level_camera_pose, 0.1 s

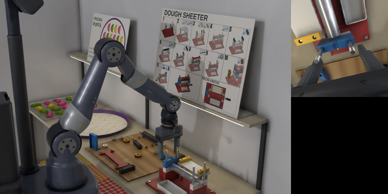R 96 736 1523, -1 100 1, -81 0 -58, 73. Base. Camera 1669, 0 31 95, 100 0 0
R524684631499600501419500442073 B500500500

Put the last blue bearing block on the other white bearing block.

R520684640499600501420500440042
